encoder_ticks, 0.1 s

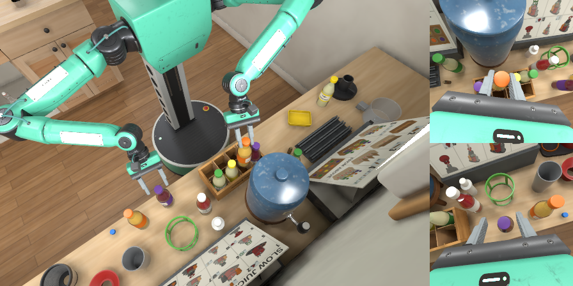R joints 63 81 -74 130 -133 68 67, 529 -402 215, 58 -11 -81, -18 -98 0, 60. L joints 111 13 -113 103 -112 55 79, 625 -70 292, 55 -22 -80, -38 -93 0, 30. Torso joints 655. Camera 910 -379 1055, -41 26 -88, 61 79 -5
2767,2969,1206,3526,529,2818,2813,60,3315,2191,758,3216,777,2677,2950,30,655

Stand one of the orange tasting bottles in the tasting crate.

2768,2968,1207,3525,530,2818,2812,60,3308,2189,755,3216,766,2676,2957,0,655
